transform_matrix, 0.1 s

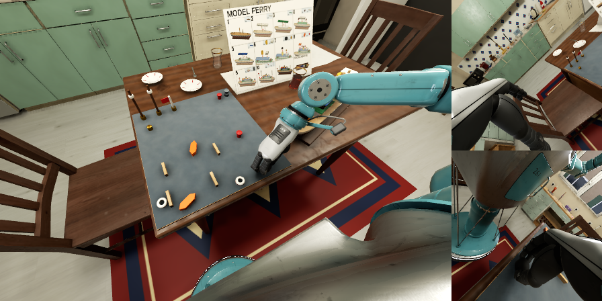R 360 -238 41, 0 0 -100, -19 98 0, 24, tips 15 25 124, 24 64 125, 6 65 125. L 417 380 400, 0 0 -100, -100 0 0, 96, tips 15 12 123, 21 -106 124, 4 -106 125. Base. Head -26 54. Camera 203 -32 439, 52 -25 -81, -43 -90 0
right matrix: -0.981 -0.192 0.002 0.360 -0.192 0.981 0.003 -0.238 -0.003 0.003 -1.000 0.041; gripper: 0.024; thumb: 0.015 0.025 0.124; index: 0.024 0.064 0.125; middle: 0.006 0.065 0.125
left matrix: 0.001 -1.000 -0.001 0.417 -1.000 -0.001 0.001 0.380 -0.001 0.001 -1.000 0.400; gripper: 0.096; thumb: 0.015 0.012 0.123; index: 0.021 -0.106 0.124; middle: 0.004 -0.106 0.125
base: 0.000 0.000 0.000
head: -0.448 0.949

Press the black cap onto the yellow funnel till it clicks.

right matrix: -0.994 -0.106 0.002 0.369 -0.106 0.994 0.003 -0.263 -0.003 0.003 -1.000 0.075; gripper: 0.009; thumb: 0.016 0.033 0.122; index: 0.023 0.060 0.124; middle: 0.006 0.061 0.124
left matrix: 0.001 -1.000 -0.001 0.416 -1.000 -0.001 0.001 0.380 -0.001 0.001 -1.000 0.400
head: -0.446 0.950
